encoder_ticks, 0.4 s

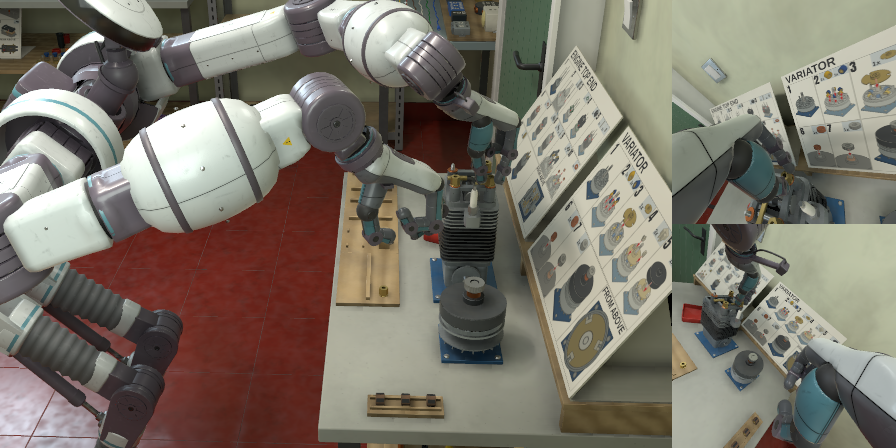R joints -5 104 61 98 103 -70 1, 718 -490 287, 0 0 -100, 94 34 0, 9, tips 24 37 133, 26 79 135, 9 54 93. L joints 145 -2 -95 64 69 -99 96, 880 -175 244, 5 3 -100, -82 -57 -5, 0, tips 13 -45 153, 34 -67 155, 9 -56 86. Torso joints 272. Base. Camera 686 -1513 896, -5 87 -49, 100 5 -1
1994,3236,2744,3159,3217,1251,2064,9,24,37,133,26,79,135,9,54,93,3700,2025,973,2778,2834,917,3140,0,13,-45,153,34,-67,155,9,-56,86,272,0,0,2048

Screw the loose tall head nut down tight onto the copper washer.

1994,3236,2744,3159,3217,1251,2064,9,24,38,133,26,79,135,9,54,92,3700,2025,972,2778,2834,917,3140,0,7,-44,154,38,-69,155,9,-56,86,272,0,0,2048
